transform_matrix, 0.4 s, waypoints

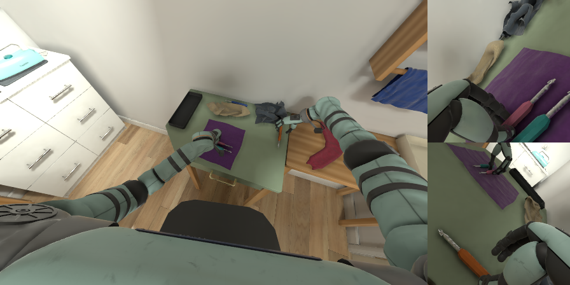R 581 -278 802, 0 0 -100, 20 98 0, 30, tips 13 18 105, 17 61 105, 4 60 105. L 493 49 777, 13 -3 -99, -96 26 -14, 7, tips 13 -27 105, 18 -47 106, 4 -48 106. Base. Camera 108 9 1398, 51 8 -85, 13 -99 -1
right matrix: -0.979 0.203 -0.004 0.581 0.203 0.979 0.005 -0.278 0.005 0.004 -1.000 0.802; gripper: 0.030; thumb: 0.013 0.018 0.105; index: 0.017 0.061 0.105; middle: 0.004 0.060 0.105
left matrix: -0.258 -0.957 0.132 0.493 -0.966 0.256 -0.034 0.049 -0.001 -0.136 -0.991 0.777; gripper: 0.007; thumb: 0.013 -0.027 0.105; index: 0.018 -0.047 0.106; middle: 0.004 -0.048 0.106
base: 0.000 0.000 0.000

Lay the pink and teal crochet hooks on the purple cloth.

right thumb: 0.013 0.017 0.104; index: 0.017 0.060 0.105
left matrix: -0.258 -0.957 0.132 0.494 -0.966 0.256 -0.034 0.050 -0.001 -0.136 -0.991 0.777; gripper: 0.009; thumb: 0.013 -0.029 0.105; index: 0.017 -0.050 0.106; middle: 0.005 -0.051 0.106
